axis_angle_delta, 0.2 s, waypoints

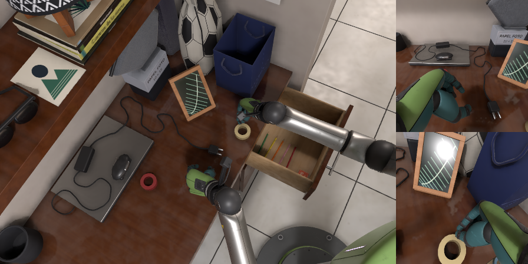R 645 4 266, 2 34 -94, 97 -23 -6, 0, tips 15 40 125, 17 53 126, 6 43 71, -10 41 63, -21 40 57. L 526 222 357, 44 -37 -82, -64 -77 0, 16, tips 15 -25 124, 16 -69 125, 6 -43 75, -10 -40 66, -21 -39 60. Camera 189 307 1447, 38 -11 -92, -49 -87 -10

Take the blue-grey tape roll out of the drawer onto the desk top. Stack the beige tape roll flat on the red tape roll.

right position: 0.0 0.0 2.0; rotation: -0.13 -0.11 0.99 0.8; gripper: 1.8; thumb: 0.0 -1.6 0.0; index: -0.2 1.7 0.0; middle: 0.0 0.0 0.3; ring: 0.0 0.0 0.3; little: 0.0 -0.1 0.3
left position: 1.6 -3.2 -1.0; thumb: 0.0 0.0 0.0; index: 0.0 0.0 0.0; middle: 0.0 0.0 -0.1; ring: 0.0 -0.1 0.0; little: 0.0 0.0 0.0
